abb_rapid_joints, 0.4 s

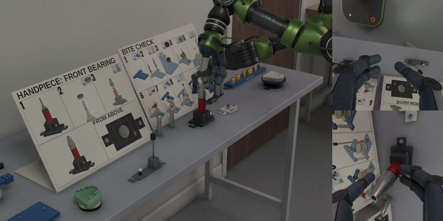R joints -58 7 71 -67 -53 -93, 453 146 100, 41 5 -91, -91 -4 -41, 44, tips 0 -32 146, 12 29 146, -12 29 146. L joints 13 -25 135 -40 -101 -109, 279 337 251, 0 0 -100, -9 100 0, 24, tips 0 21 145, 12 -20 146, -12 -20 146. Torso joints 826. Base. Camera -583 1528 817, 60 -69 -41, -76 -65 -1
T_ROB_R: MoveAbsJ [-58.5,7.2,71.2,-66.6,-52.9,-92.9], vmax, fine, tool0;
T_ROB_R: g_MoveTo 44.3;
T_ROB_R: Set_thumb [0.0,-32.2,146.2];
T_ROB_R: Set_index [11.5,29.1,146.5];
T_ROB_R: Set_middle [-11.5,29.3,146.5];
T_ROB_L: MoveAbsJ [12.6,-25.4,135.5,-40.3,-100.6,-108.8], vmax, fine, tool0;
T_ROB_L: g_MoveTo 24.1;
T_ROB_L: Set_thumb [0.0,21.2,145.2];
T_ROB_L: Set_index [11.5,-20.0,146.3];
T_ROB_L: Set_middle [-11.5,-20.0,146.3];
Set_torso [826.2];
Set_base [0.0,0.0,0.0];

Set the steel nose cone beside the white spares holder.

T_ROB_R: MoveAbsJ [-51.6,21.3,62.4,-39.2,-79.1,-92.1], vmax, fine, tool0;
T_ROB_R: g_MoveTo 35.2;
T_ROB_R: Set_thumb [0.0,-27.0,145.8];
T_ROB_R: Set_index [11.5,26.1,146.5];
T_ROB_R: Set_middle [-11.5,26.3,146.5];
T_ROB_L: g_MoveTo 24.6;
T_ROB_L: Set_thumb [0.0,21.7,145.1];
T_ROB_L: Set_index [11.5,-20.4,146.4];
T_ROB_L: Set_middle [-11.5,-20.4,146.4];
Set_base [-0.4,0.4,0.0];
